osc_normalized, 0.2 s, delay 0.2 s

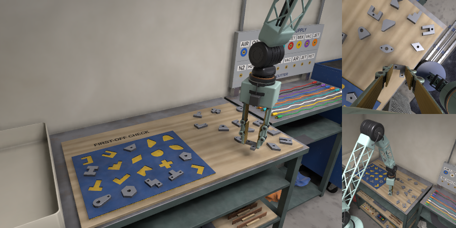R 6 -596 942, -1 0 -100, -43 90 0, 45. Base. Camera 714 -21 1485, -45 -77 -45, -86 51 0

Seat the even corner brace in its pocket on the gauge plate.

[0.327, -0.040, 0.001, 0.003, -0.001, 0.100, 0.60, 0.000, 0.000, 0.000]
